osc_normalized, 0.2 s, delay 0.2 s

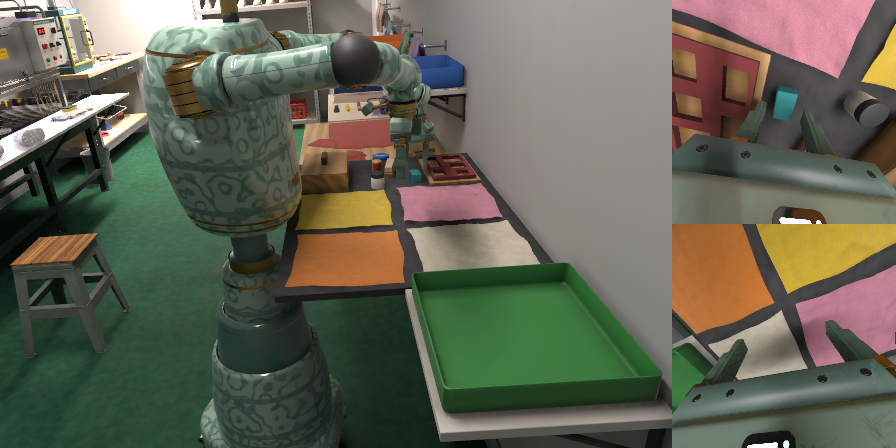R 411 19 170, 0 0 -100, 0 100 0, 110. L 422 364 56, -1 0 -100, -96 -26 0, 49. Base. Camera 503 -1197 583, -19 89 -42, 98 18 -7

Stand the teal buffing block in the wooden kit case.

[0.000, 0.000, 0.000, 0.000, 0.000, 0.000, -1.00, -0.003, 0.003, -0.073, -0.007, -0.005, 0.001, 0.11, 0.000, 0.000, 0.000]
